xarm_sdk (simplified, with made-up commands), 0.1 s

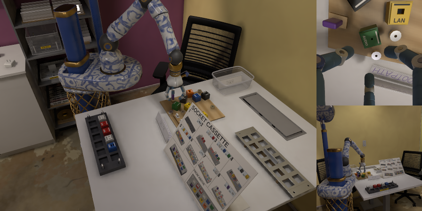R 461 -127 108, 0 -1 -100, 30 -95 0, 54, tips 0 -35 147, 30 17 147, -30 18 147. Base. Camera 578 -1228 962, -15 75 -64, 98 18 -2
arm.set_servo_cartesian([461.1, -127.2, 108.3, 179.7, 0.3, 17.3])
arm.set_gripper_position(326)
arm.move_thumb(0.0, -35.5, 146.9)
arm.move_index(30.4, 17.5, 146.5)
arm.move_middle(-30.3, 17.8, 146.7)
base.move(0.0, 0.0, 0.0)

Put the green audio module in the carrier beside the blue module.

arm.set_servo_cartesian([472.5, -113.1, 96.9, 179.8, -0.2, 18.3])
arm.set_gripper_position(325)
arm.move_thumb(0.0, -35.0, 146.8)
arm.move_index(30.5, 17.6, 146.5)
arm.move_middle(-30.3, 17.1, 147.0)
base.move(0.1, 0.0, 0.0)
